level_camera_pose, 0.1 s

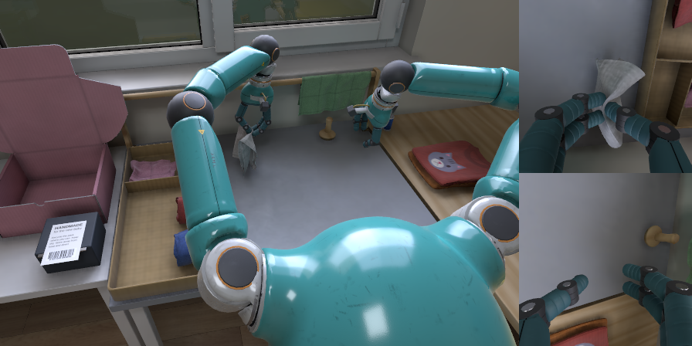R 293 581 836, -7 93 37, -18 -38 91, 39, tips 0 -29 146, 12 28 147, -12 28 147. L -25 582 863, -16 99 -4, -97 -16 -20, 0, tips 0 7 143, 12 -8 145, -12 -7 145. Base. Camera 721, 0 65 76, 100 0 0
R573645459493593537482462591039t500500500i500500500m500500500 L494646466484599496403484480000t500500500i500500500m500500500 B500500500

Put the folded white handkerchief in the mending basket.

L489647467480598495404479480000t500493497i500505498m500505498
